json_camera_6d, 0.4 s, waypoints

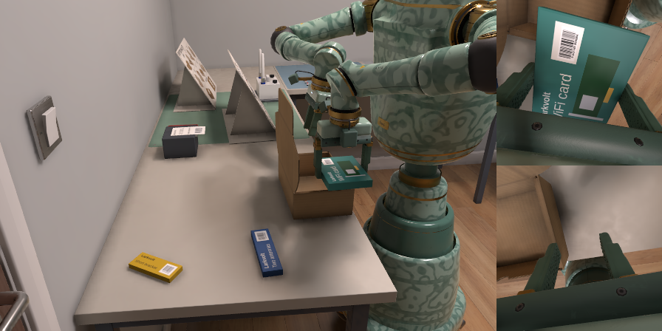R 184 -111 1220, -20 89 40, -11 -43 90, 50. L 217 12 954, 4 90 43, 99 -8 8, 99. Base. Camera 1370, -4 -90 -43
{"right": {"position": [0.184, -0.111, 1.220], "rotation": [-0.973, -0.140, -0.183, -0.107, -0.430, 0.896], "gripper": 0.050}, "left": {"position": [0.217, 0.012, 0.954], "rotation": [-0.105, -0.422, 0.900, 0.994, -0.083, 0.077], "gripper": 0.099}, "base": [0.000, 0.000, 0.000]}

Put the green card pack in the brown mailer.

{"right": {"position": [0.184, -0.111, 1.221], "rotation": [-0.973, -0.140, -0.184, -0.107, -0.430, 0.897], "gripper": 0.050}, "left": {"position": [0.193, -0.020, 1.086], "rotation": [-0.098, -0.424, 0.900, 0.994, -0.084, 0.068], "gripper": 0.097}, "base": [0.000, 0.000, 0.001]}
